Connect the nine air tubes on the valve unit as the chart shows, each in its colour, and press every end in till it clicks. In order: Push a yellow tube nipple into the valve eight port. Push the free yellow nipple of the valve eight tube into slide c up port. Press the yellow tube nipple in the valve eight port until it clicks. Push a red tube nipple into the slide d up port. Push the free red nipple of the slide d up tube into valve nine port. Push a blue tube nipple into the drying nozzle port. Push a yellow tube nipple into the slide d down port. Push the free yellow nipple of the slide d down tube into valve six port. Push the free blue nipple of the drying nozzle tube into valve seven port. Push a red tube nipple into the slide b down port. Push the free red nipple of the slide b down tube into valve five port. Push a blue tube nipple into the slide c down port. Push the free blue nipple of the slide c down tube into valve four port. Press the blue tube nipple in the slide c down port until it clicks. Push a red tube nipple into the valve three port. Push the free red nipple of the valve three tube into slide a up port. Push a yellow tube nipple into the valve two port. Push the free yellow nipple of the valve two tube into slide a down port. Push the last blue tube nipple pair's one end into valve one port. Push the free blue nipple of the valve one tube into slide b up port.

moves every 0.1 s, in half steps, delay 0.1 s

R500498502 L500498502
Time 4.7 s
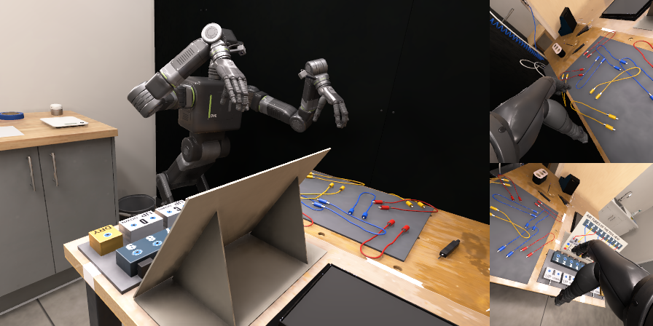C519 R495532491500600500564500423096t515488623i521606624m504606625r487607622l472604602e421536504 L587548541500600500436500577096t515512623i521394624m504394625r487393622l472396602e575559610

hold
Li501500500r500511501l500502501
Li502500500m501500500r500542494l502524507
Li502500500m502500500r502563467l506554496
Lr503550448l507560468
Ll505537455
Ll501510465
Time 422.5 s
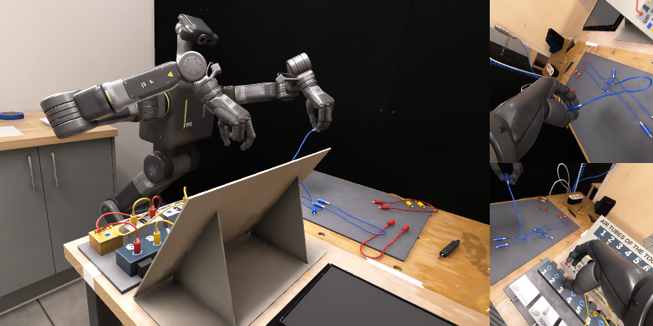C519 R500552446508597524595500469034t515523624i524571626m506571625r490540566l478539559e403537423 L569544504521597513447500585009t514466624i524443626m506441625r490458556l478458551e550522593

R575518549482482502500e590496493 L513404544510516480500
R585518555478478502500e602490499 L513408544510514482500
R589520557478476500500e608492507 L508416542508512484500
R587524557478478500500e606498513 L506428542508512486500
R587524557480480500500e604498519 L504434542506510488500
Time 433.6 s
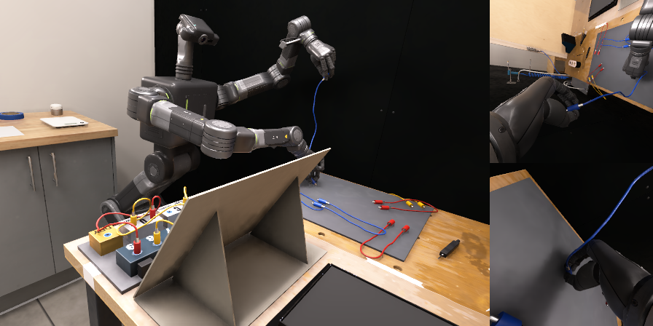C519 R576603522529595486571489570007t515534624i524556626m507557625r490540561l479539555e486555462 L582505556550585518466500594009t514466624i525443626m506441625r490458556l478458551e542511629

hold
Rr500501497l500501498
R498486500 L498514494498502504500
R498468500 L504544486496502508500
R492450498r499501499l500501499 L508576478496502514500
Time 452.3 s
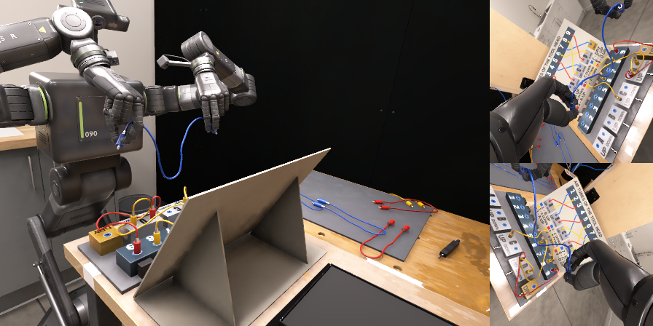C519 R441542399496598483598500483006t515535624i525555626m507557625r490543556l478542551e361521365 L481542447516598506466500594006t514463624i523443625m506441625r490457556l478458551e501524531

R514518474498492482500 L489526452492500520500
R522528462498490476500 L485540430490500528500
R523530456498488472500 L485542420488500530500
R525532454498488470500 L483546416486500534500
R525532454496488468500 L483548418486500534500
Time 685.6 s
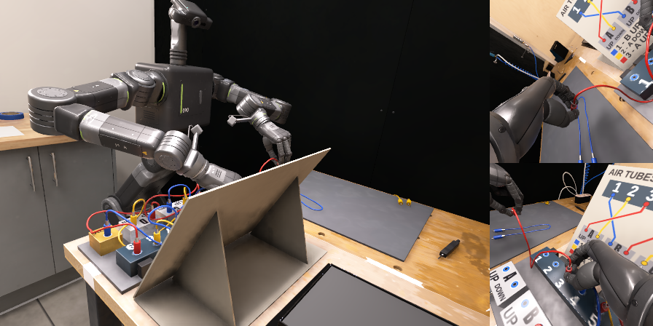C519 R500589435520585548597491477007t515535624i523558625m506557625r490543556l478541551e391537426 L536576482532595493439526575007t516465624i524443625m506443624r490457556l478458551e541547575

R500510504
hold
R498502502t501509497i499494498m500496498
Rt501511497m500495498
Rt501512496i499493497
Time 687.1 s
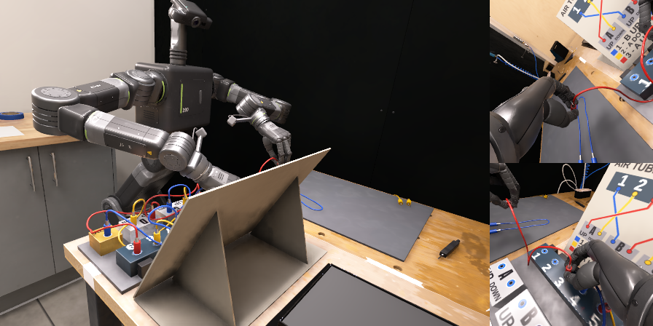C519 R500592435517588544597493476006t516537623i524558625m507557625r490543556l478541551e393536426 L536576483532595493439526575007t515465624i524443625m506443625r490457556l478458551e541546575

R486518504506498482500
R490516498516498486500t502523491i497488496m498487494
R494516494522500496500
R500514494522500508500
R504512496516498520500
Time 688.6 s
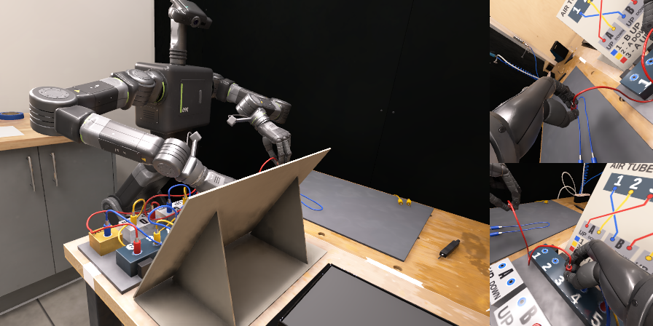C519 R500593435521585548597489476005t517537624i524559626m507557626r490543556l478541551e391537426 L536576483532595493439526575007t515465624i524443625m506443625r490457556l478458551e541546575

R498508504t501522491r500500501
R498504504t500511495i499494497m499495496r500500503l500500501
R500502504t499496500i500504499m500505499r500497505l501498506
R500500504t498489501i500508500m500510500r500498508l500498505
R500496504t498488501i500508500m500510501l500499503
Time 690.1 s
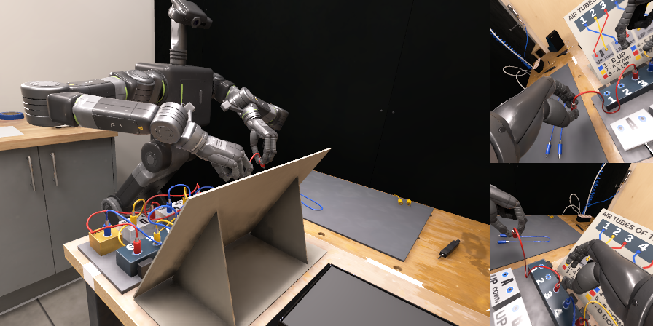C519 R501571432527590536596474493026t515526624i524567625m506567625r490541566l479539560e388532427 L519574479503598478424516563007t515465624i524443625m506443625r490457556l478458551e538553572

R512496508474480478500 L452496495482490526500
R512498508474480478500 L450498495484490528500
R512498508474480478500 L452504495484490528500
R512500508474480478500 L454514495484490526500
R512500508474480478500 L456526495484490524500e476542502
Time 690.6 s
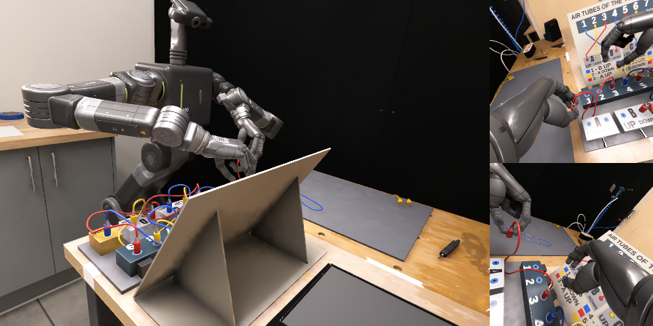C519 R504570432539590521589458518026t515526624i524567625m506567625r490541566l479539560e388534427 L506574476482591463416505554007t515465624i524443625m506443625r490457556l478458551e533562570

R512500508476482480500 L470540498490494516500e482538510
R510498506478484482500 L486550500494498508500e488532516
R508498506482488486500e500502500 L498550502
R506500506488492490500e500500500 L500540502
R502498504494494494500 L500522504t503488496
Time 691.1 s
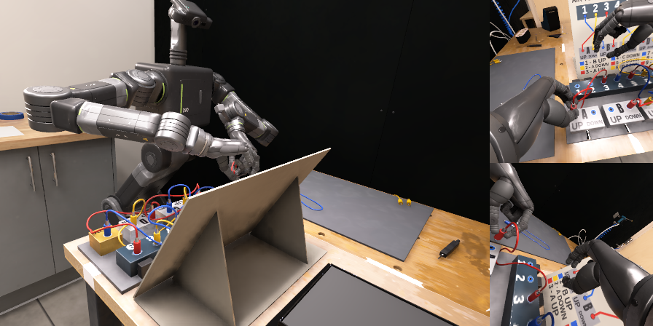C519 R507571433550586510578450538026t515526624i524567625m506567625r490541566l479539560e389535426 L501585475475587457414500550007t515465624i524443625m506443625r490457556l478458551e529571573

hold
R500496502 L500498502
hold
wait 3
R500498506
R502498506
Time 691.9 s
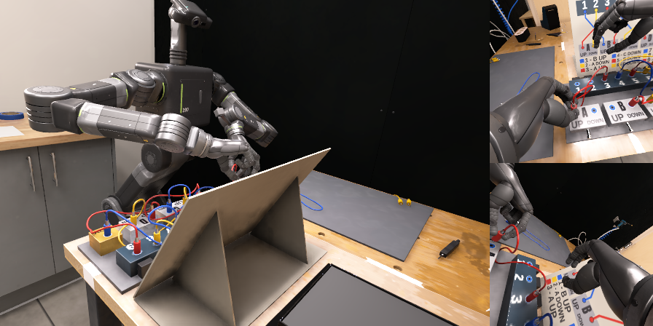C519 R508571433551585509576450541026t515526624i524567625m506567625r490541566l479539560e390535426 L501587475475587457414500550007t516465624i524443625m506443625r490457556l478458551e528573574

Lt501489496
hold
hold
L500502504494498500500
L502506504488498502500
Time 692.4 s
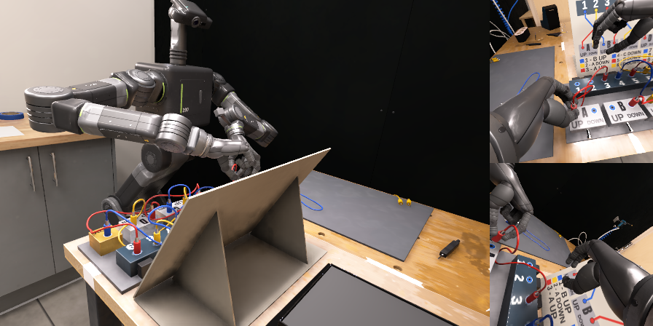C519 R508571434551585509576450541026t515526624i524567625m506567625r490541566l479539560e390536426 L501587475475587457414500550007t516465624i524443625m506443625r490457556l478458551e528573574

L502510506484496504500
L500510506484498504500
L500510504488498502500
L500510502
L500510502
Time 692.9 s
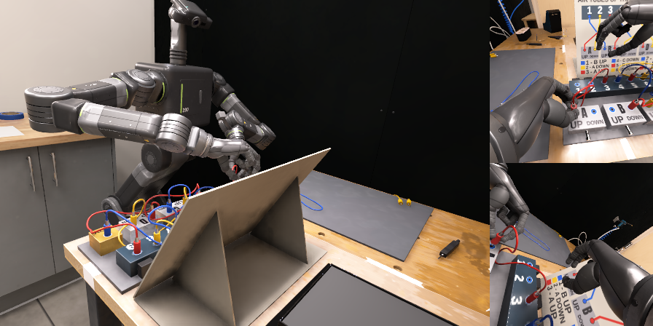C519 R508571434551585509576450541026t515526624i524567625m506567625r490541566l479539560e390536426 L501589476474581447412503548007t516465623i524443625m506443625r490457556l478458551e527578580

L500510502
L500506502
R500498504
hold
L500502502
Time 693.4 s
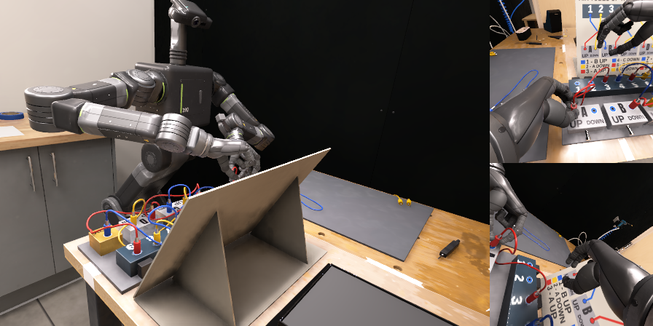C519 R508571434551585509576450541026t515526624i524567625m506567625r490541566l479539560e390536426 L501591475474580446412504548007t516465623i524443625m506443625r490457556l478458551e526579581

hold
L500504502t501482494i498511496m500508496
L498508504t501479492i498512495m499510495
L500512502502500504500t501478492i497513495
L502512500506500510500
L504514502502500512500m500511495
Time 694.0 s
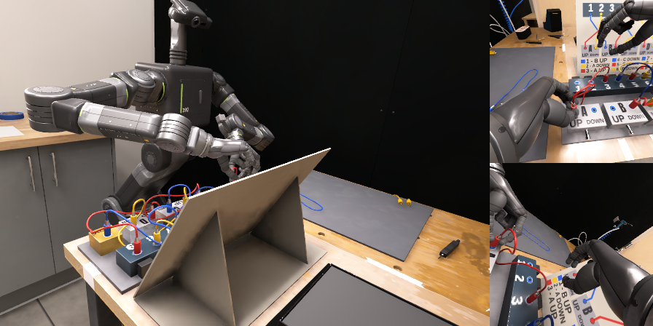C519 R508571434551585509576450541026t515526624i524567625m506567625r490541566l479539560e390536426 L501591475473580446412502548005t516464623i524443625m505443625r490457556l478458551e526579581

L504516508492500512500
L500518512486500504500
L496518510486500490500
L490518506494500480500
L488516502506498478500e494500482
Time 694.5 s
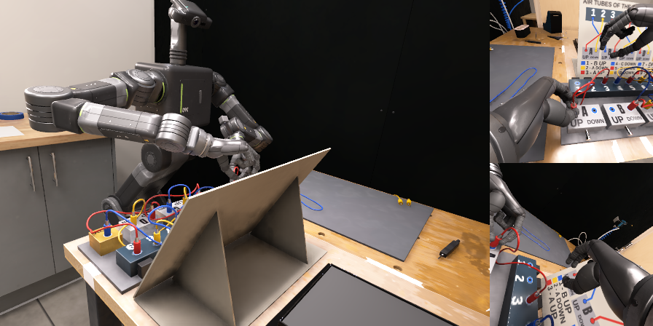C519 R508571434551585509576450541026t515526624i524567625m506567625r490541566l479539560e390536426 L501592476472575439412506548005t517463623i523442625m507443625r490457556l478458551e525582586

L488516496516498484500e500488462
L494514490524498492500
L498512490526500504500
L504508492522500514500
L508510496512500522500
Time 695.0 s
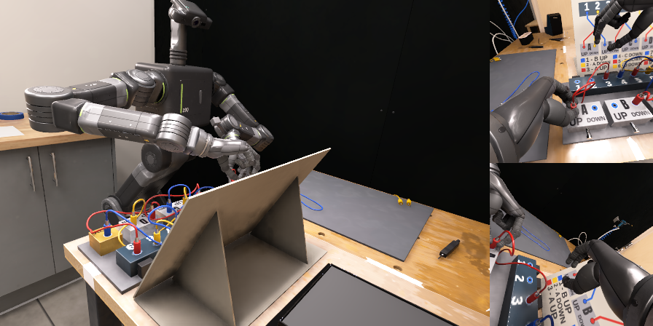C519 R508571434551585509576450541026t515526624i524567625m506567625r490541566l479539560e390536426 L501593475479584450413506548005t516463623i523443625m506442625r490457556l478458551e525579578

L510514500500500524500
L508514506488500518500
L504516510482500506500
L500514508488498494500
L496514504500498488500t500478491i498512495
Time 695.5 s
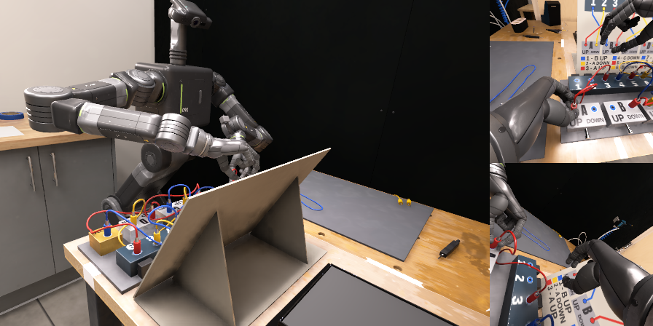C519 R508571434551585509576450541026t515526624i524567625m506567625r490541566l479539560e390536426 L501593475469578445413499549006t516464624i523444625m506443625r490457556l478458551e525581582

L496514502506498490500
hold
hold
hold
L500510502t499489497i499506498m499506498
L500506502t500501500i500501500m500501500
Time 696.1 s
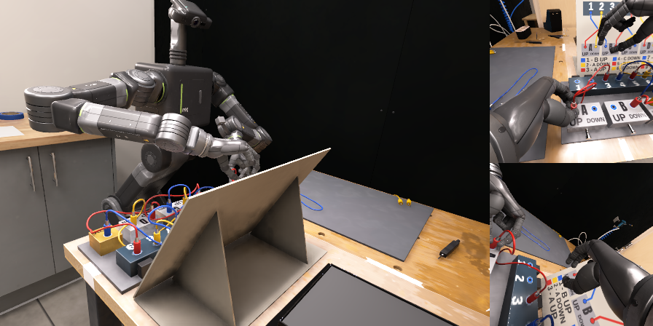C519 R508571434551585509576450541026t515526624i524567625m506567625r490541566l479539560e390536426 L501593476474580445412504548006t516464624i524443625m507443625r490457556l478458551e524582582

L500502502i500499500m500499500
L500500502t500501500i500499500m500498500
L500496502t500501500i499498500m500497500
L500490502t500502500i499497500m500497500
R498494504502504504500 L502468508t499509500i500491499m500492500r500501502l501502502e512482494
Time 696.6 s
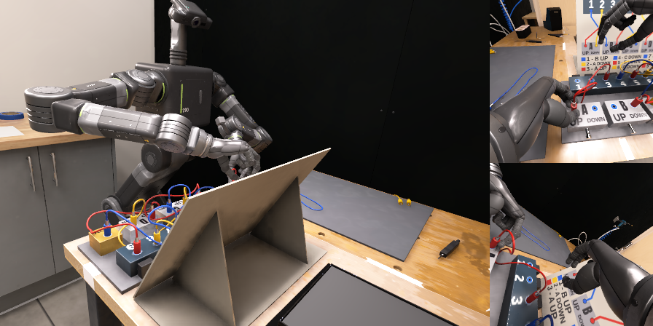C519 R508571434551585509576450541026t515526624i524567625m506567625r490541566l479539560e390536426 L501593476474580447412503548011t516467624i523440626m506440625r490457556l478458551e524582582

R498490506504508506500 L506444516t499508500r500503504l501502503
R496486510504510508500 L514420530502500500500t499505500r500502506l501502504
R496488512506510510500 L519414546504500498500r500501503l500501505
R496484512506512510500 L529422570506498498500r500500502e538458522
R496484512506514512500 L537442588510496498500r500500502l500500503e539462544
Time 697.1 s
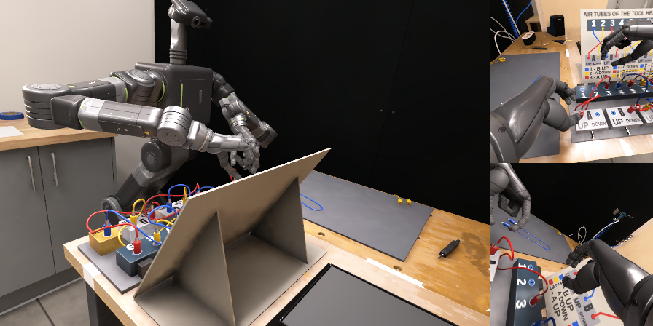C519 R507569435547588510582453533026t515526624i524567625m506567625r490541566l479539560e389534426 L504577482475581447412503547027t515474624i524432625m506433625r490460562l479461557e529575581

R494484512506514512500 L543456602512494498500e537466560
R494482512508514512500 L543462604512494496500r500500502l501500502
R494484510508514512500 L547468601512494496500r500500502
R494484510508514512500 L553472601514494496500r500500502
R494486510508514512500 L559476601514494496500
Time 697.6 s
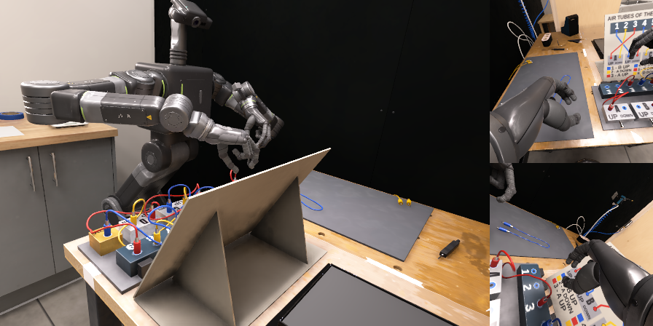C519 R505565438538592510590460519026t515526624i524567625m506567625r490541566l479539560e388532427 L515567508480587454410502543027t515474624i524432625m506433625r490460565l479461560e537567596

R496486510508514510500 L559476599512494498500e511462596
R496486508504510508500 L549480583510494498500
R498488508504508508500 L537486566508496498500
R498490506504508506500 L529490556508496498500
R498492506504506506500 L529490552506496498500
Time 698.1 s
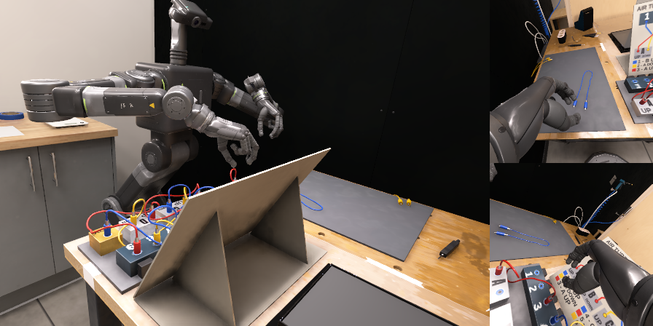C519 R504562439532594512594467508026t515526624i524567625m506567625r490541566l479539560e388531426 L528562529484591461408500539027t515474624i524432625m506433625r490460566l479461560e540560618

R496492506504506506500 L531488554506496498500
R498492506502506506500 L531490556506498498500
R498492506502508506500 L531490558506498498500
R498492506504506506500 L531490558506496498500
R498490506504506506500 L527490556506496498500
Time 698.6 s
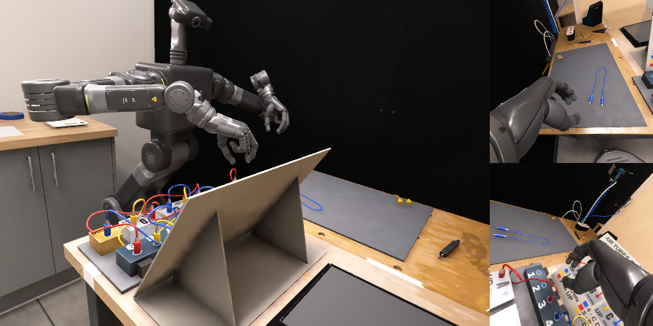C519 R503561440528595513596472501026t515526624i524567625m506567625r490541566l479539560e389530426 L536560543487593466407500536027t515474624i524432625m506433625r490460566l479461560e537555633

R498490506504506506500 L525490556508496500500
R498492506504508506500 L523490556508498500500
R498492506504508506500 L523490558506498498500
R498492506502506506500 L521492558506496498500
R496492506502506506500 L521490556506496498500
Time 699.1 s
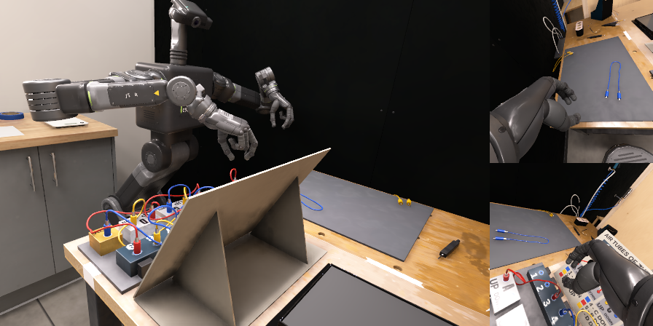C519 R502559442524596515597477494026t515526624i524567625m506567625r490541566l479539560e390530426 L542558557489595471406499533027t515474624i524432625m506433625r490460566l479461560e531549648

R496492504504506506500 L523490556506496498500
R498492504504508506500 L525490560506496498500
R498490506506510508500 L529488578508496498500
R496486508506512510500 L533484596512494498500
R494484508506512512500 L533480608512494496500e385366581
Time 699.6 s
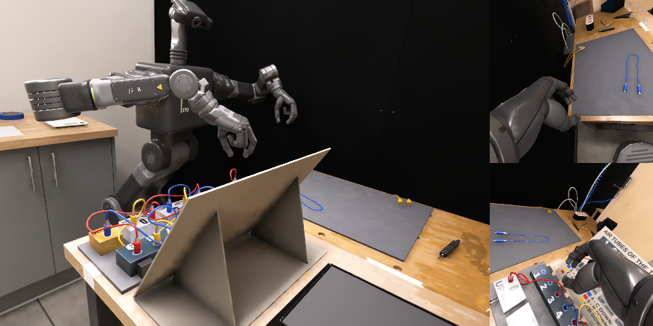C519 R501557443519597517598483487026t515526624i524567625m506567625r490541566l479539560e392530425 L549555574492597477405499530027t515474624i524432625m506433625r490460566l479461560e519537665

R494486508506514512500 L531480608512494496500e379364561
R494488506508512510500 L531480606512492496500e386386539
R496488506506512510500e510490498 L531482602512492496500e406420521
R498490504506510510500 L531482600512492496500e420444513
R500490506504508508500 L531482598512494496500
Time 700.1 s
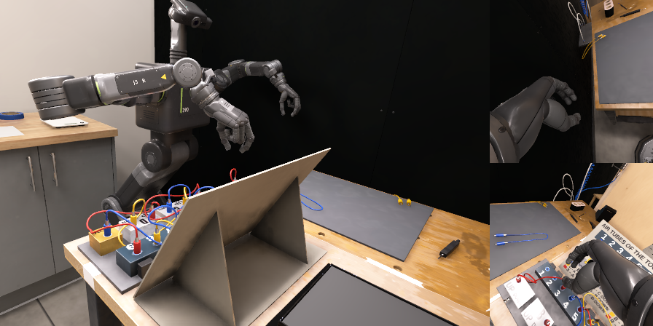C519 R499554445512597521597493475026t515526624i524567625m506567625r490541566l479539560e395529425 L557551601496599487403500524027t515474624i524432625m506433625r490460566l479461560e492509678

R500494504504506506500 L529484590512494498500
R498492504504506506500 L525486576510494498500
R498494502504506506500 L521490560508496498500
R500496500502506504500 L519492546508498498500
R502498500 L512494526
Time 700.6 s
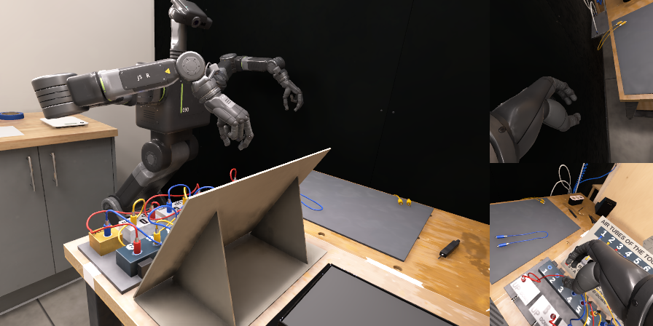C519 R499552446508597524595499469026t515526624i524567625m506567625r490541566l479539560e398528424 L563548622499600495402500520027t515474624i524432625m506433625r490460566l479461560e480502679

hold
hold
R500498498
hold
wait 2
R502502494 L504500496
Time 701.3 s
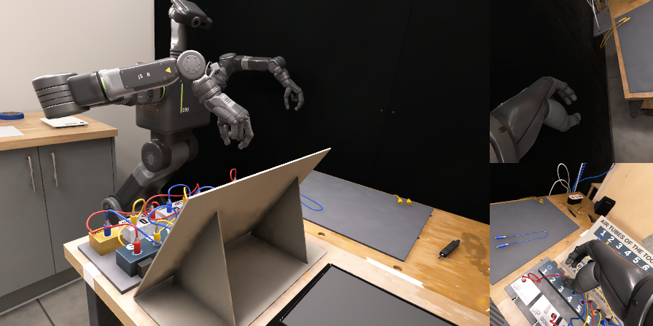C519 R499552447508597524595500468026t515526624i524567625m506567625r490541566l479539560e398528424 L564547624499600497402500519027t515474624i524432625m506433625r490460566l479461560e479502679

L504500494
hold
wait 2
B500500499
B500501493
B500502483
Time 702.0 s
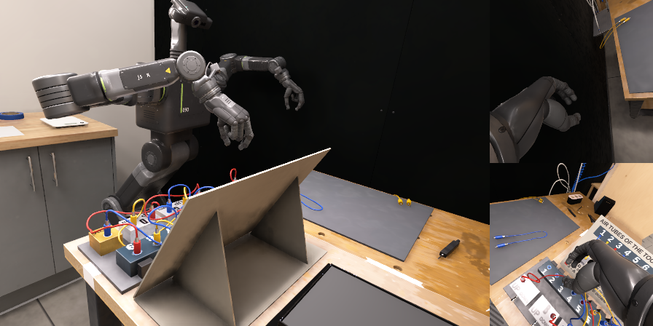C519 R499552446508597524595500468026t515526624i524567625m506567625r490541566l479539560e398528424 L564547623499600497402500519027t515474624i524432625m506433625r490460566l479461560e480502679

B500504471
B500506460
B500507450
B500508441
B500509432
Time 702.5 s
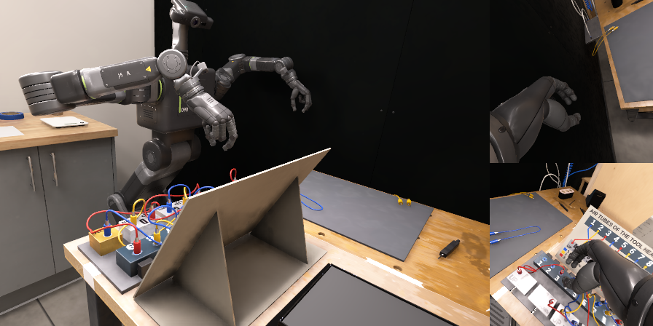C519 R487552441511597523591500458026t515526624i524567625m506567625r490541566l479539560e384528431 L572547610499600497405500530027t515474624i524432625m506433625r490460566l479461560e494502676

B500510426
B500511422
B500511418
B500511417
R502500498502500500500 B501511417
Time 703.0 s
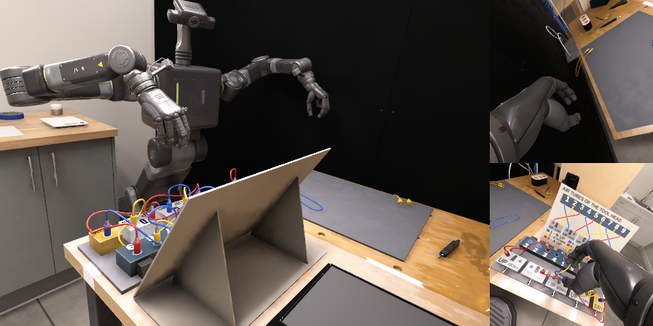C519 R458552436517597519576500435026t515526624i524567625m506567625r490541566l479539560e356528453 L585547577498600497416500554027t515474624i524432625m506433625r490460566l479461560e527502660

B500511420
B500511425
B500510431
B500509438
B500507446
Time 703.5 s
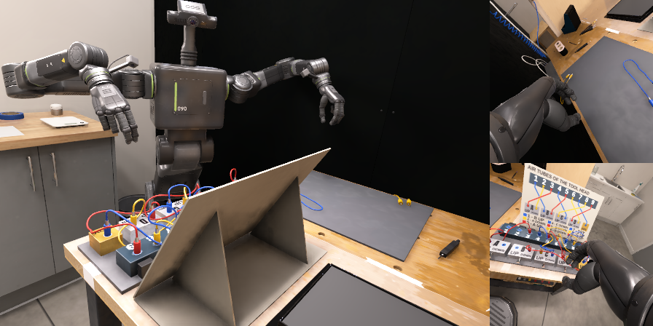C519 R427552440522597514555500417026t515526624i524567625m506567625r490541566l479539560e334528484 L588547539497600498435500576027t515474624i524432625m506433625r490460566l479461560e555502635

B500506457
B500504467
B500503479
R498500498 B500501490
hold
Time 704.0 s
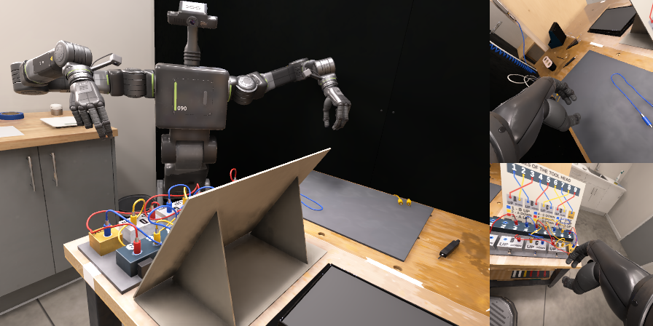C519 R411552444523597511542500409026t515526624i524567625m506567625r490541566l479539560e326528502 L585547519497600498446500584027t515474624i524432625m506433625r490460566l479461560e567502619

hold
hold
hold
hold
L526510490500492500500t500501500m500499500
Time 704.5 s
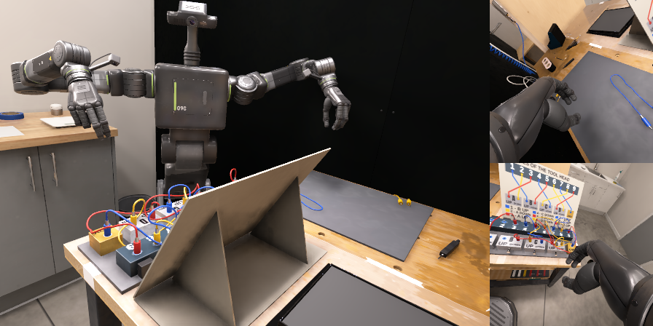C519 R411552445524597511542500409026t515526624i524567625m506567625r490541566l479539560e325528503 L585547519497600498447500585027t515474624i524432625m506433625r490460566l479461560e567502619

L554522479500484500500
L578534471502478500500
L588538467502476498500
L592540467502476498500
L592540467500474498500
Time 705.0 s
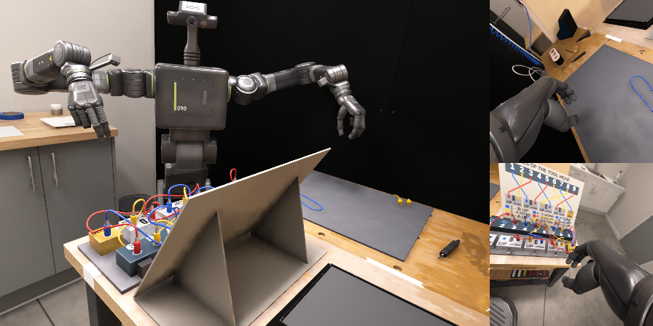C519 R411552444523597511542500409026t515526624i524567625m506567625r490541566l479539560e325528503 L601554513498600499434499575028t515475624i524432625m506432625r490460566l479461560e573505611

L592538467500474498500
L590540467500474498500
L590542467502474498500
L590546467502474496500
L586550469500476496500
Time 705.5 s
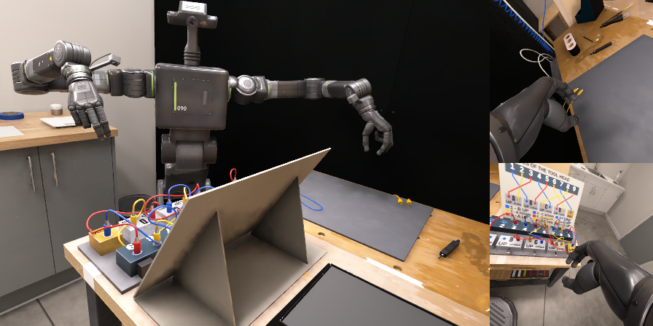C519 R411552444523597511542500409026t515526624i524567625m506567625r490541566l479539560e325528503 L624565505498600499419499558028t515475624i524432625m506432625r490460566l479461560e581521597

L584554471500476498500
L576560473502478498500
L568564473502480496500
L556562477502482496500
L546552481500486496500
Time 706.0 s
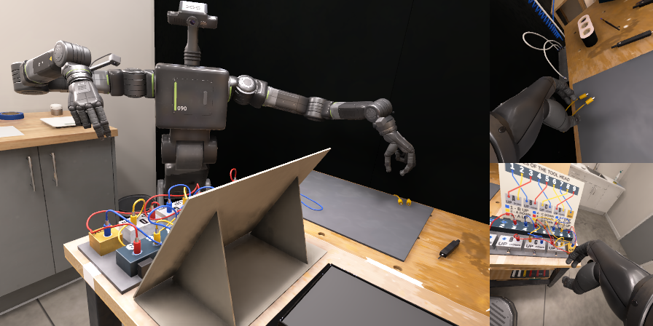C519 R411552444523597511542500409026t515526624i524567625m506567625r490541566l479539560e325528503 L644581498499600500409499542028t515475624i524432625m506432625r490460566l479461560e583541578

L536542486500490498500
L528532490500492498500
L514516494
L504504498
hold
